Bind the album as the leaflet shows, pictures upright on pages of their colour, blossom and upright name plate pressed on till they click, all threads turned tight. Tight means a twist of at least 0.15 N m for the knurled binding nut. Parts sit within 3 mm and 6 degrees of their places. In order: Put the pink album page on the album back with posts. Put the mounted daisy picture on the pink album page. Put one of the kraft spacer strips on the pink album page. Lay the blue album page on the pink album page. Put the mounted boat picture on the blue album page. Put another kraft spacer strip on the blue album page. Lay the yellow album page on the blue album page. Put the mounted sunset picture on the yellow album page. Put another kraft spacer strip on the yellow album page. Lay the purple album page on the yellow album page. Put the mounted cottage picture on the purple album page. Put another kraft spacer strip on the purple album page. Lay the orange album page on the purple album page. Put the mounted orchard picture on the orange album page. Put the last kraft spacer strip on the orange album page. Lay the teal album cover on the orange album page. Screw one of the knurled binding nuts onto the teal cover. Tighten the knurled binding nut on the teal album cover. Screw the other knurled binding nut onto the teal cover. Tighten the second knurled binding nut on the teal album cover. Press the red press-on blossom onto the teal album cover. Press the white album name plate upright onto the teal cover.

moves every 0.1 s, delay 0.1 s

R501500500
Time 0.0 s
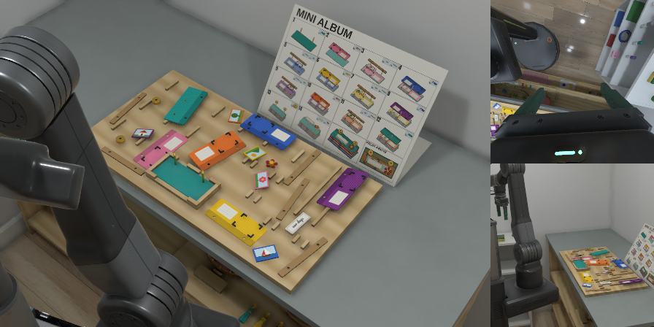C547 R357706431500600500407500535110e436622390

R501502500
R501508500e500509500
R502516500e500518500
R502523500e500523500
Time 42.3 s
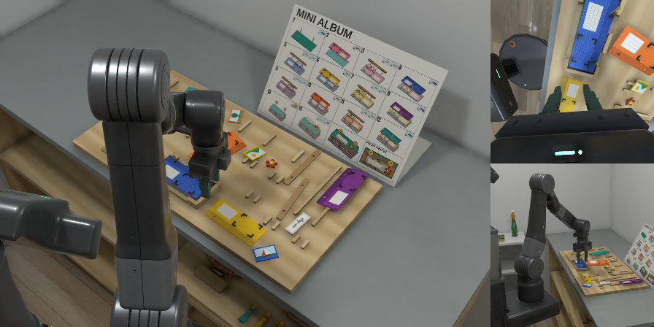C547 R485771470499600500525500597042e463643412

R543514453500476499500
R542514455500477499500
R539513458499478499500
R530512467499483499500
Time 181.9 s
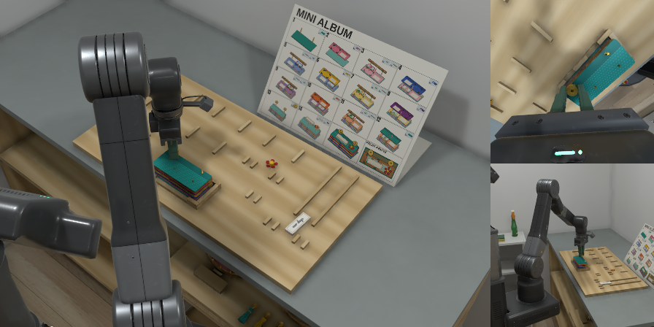C547 R458774506500600500500500400022e451653436

R500500499500560500500
R500500499500560500500
R500500499500560501500
R501500499501561501500
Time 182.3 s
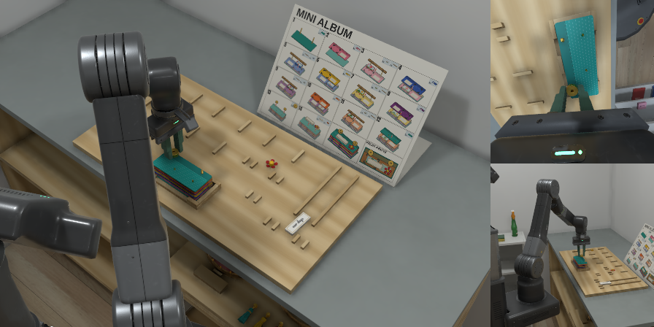C547 R458774506501600500422501438022e450653436

R501500499500561500500
R501500499500560500500
R500500499500560500500
R500500499500560500500
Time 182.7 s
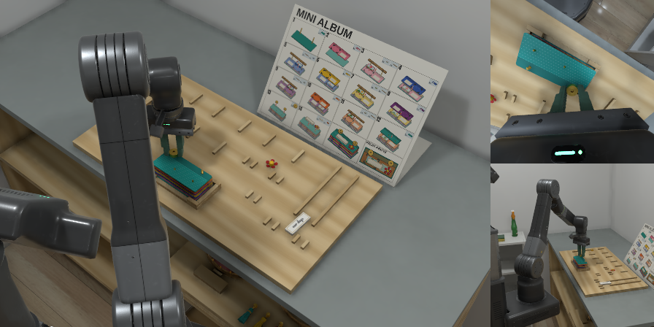C547 R458774506500600500402500522022e451654437

R500500499500560500500
R501500499500561500500
R501500499500561500500
R500500499500560500500
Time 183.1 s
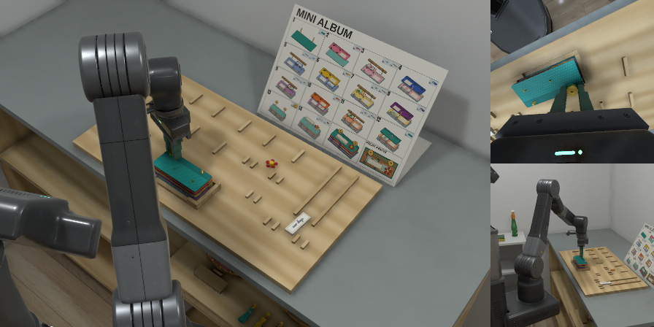C547 R458774506500600499456500590022e451654437

R500500499500560500500
R500501499500560500500
R500501499500561500500
R500501499500561500500
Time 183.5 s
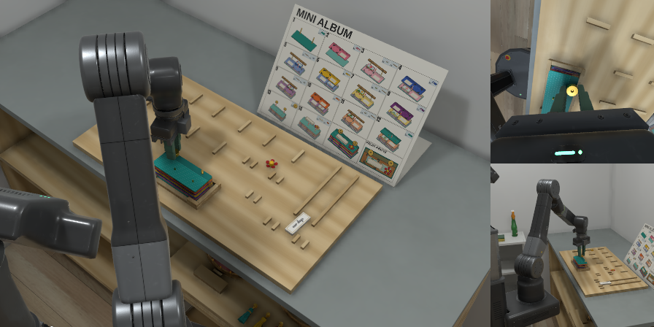C547 R458774506499600500552501585022e451654437

R500501499500556500510
R500501498500535500509
R500501498501513500500
hold
